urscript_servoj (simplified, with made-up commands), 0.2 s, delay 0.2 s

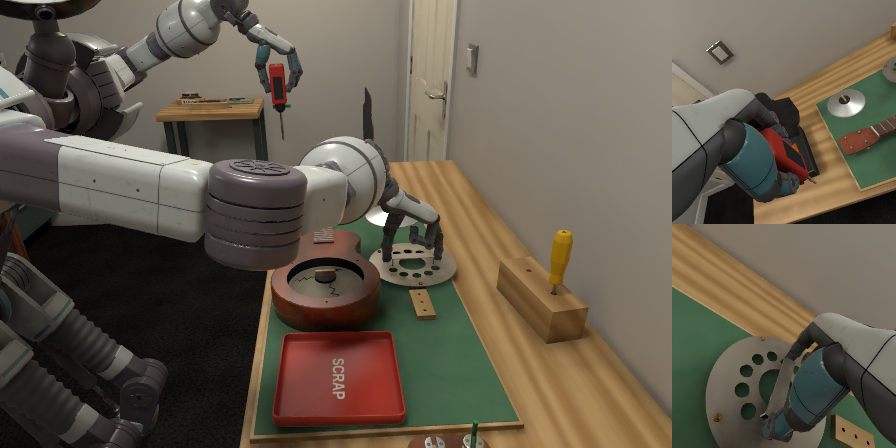R joints 112 20 -98 95 46 -71 82, 792 94 45, 0 1 -100, 100 6 0, 66, tips 21 -1 153, 21 115 155, 9 56 79. L joints 132 108 -76 129 86 -81 29, 458 545 349, 0 -1 -100, -99 -15 0, 36, tips 21 -26 153, 31 -82 155, 6 -83 154. Torso joints 424. Base. Camera 641 -881 585, -2 90 -43, 100 1 -2
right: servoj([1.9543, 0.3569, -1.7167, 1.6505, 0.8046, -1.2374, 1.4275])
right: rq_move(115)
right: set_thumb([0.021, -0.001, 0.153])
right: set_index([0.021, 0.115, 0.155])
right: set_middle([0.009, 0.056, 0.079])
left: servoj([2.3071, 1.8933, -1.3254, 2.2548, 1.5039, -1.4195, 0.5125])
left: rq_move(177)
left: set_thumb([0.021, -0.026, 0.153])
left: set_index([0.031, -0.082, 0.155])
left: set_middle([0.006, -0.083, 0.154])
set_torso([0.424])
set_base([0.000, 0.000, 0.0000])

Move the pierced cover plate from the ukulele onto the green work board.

right: servoj([1.9718, 0.3628, -1.6956, 1.6630, 0.8278, -1.2596, 1.4124])
right: rq_move(98)
right: set_thumb([0.021, -0.005, 0.153])
right: set_index([0.021, 0.121, 0.155])
right: set_middle([0.009, 0.055, 0.088])
left: servoj([2.3076, 1.8914, -1.3233, 2.2543, 1.5045, -1.4225, 0.5134])
left: rq_move(209)
left: set_thumb([0.023, -0.052, 0.147])
left: set_index([0.030, -0.065, 0.150])
left: set_middle([0.007, -0.073, 0.150])
set_base([0.000, 0.000, -0.0001])
